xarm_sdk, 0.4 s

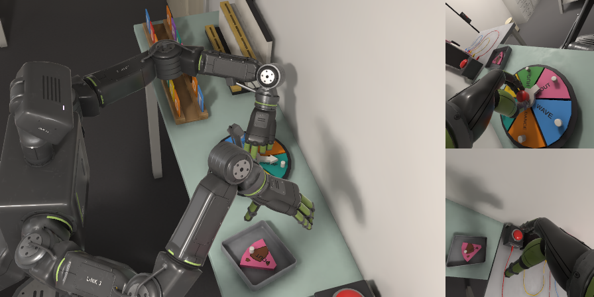R 535 -217 322, 0 0 -100, 100 0 0, 96, tips 15 -12 123, 21 106 124, 4 106 125, -13 107 122, -28 104 102. L 538 179 54, 0 0 -100, 31 95 0, 23, tips 17 -29 124, 24 -67 125, 6 -66 124, -10 -43 56, -22 -42 51. Camera 340 -1017 1478, 6 65 -76, 100 -7 2
right.set_servo_cartesian([534.9, -217.0, 321.5, -179.8, 0.1, 90.0])
right.set_gripper_position(850)
right.move_thumb(15.0, -12.0, 123.1)
right.move_index(21.1, 105.6, 124.2)
right.move_middle(3.9, 106.2, 125.3)
right.move_ring(-12.6, 106.7, 121.6)
right.move_little(-28.2, 104.3, 102.2)
left.set_servo_cartesian([538.2, 179.1, 54.1, -179.8, -0.1, 162.1])
left.set_gripper_position(200)
left.move_thumb(16.7, -28.7, 123.8)
left.move_index(23.7, -66.9, 125.1)
left.move_middle(5.9, -65.5, 124.3)
left.move_ring(-10.1, -43.2, 55.7)
left.move_little(-21.9, -41.8, 50.8)

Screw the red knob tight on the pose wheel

right.set_servo_cartesian([533.6, -217.0, 322.1, -179.9, 0.1, 90.0])
left.set_servo_cartesian([536.9, 177.9, 55.5, -179.6, -0.4, 161.7])
left.set_gripper_position(213)
left.move_thumb(16.5, -27.6, 123.4)
left.move_index(23.5, -66.4, 124.8)
left.move_middle(6.3, -66.4, 124.1)
left.move_ring(-10.2, -43.4, 55.5)
left.move_little(-21.2, -40.9, 51.4)
